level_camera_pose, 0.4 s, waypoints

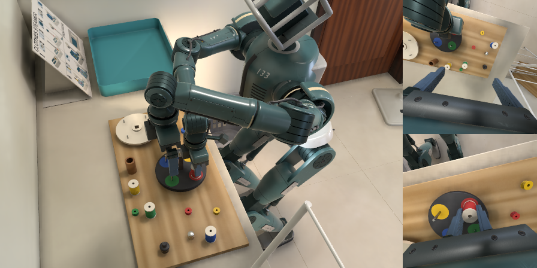R -16 979 752, 0 100 -1, 32 -1 -95, 29. L -85 741 617, 0 100 0, 31 0 -95, 110. Base. Camera 1045, 0 74 68, 100 0 0
R496745438500600499532499405029 L479685404500600500531500405110 B500500500

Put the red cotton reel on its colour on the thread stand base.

R496745438500600499532499405048 L479685404500600500531500405068
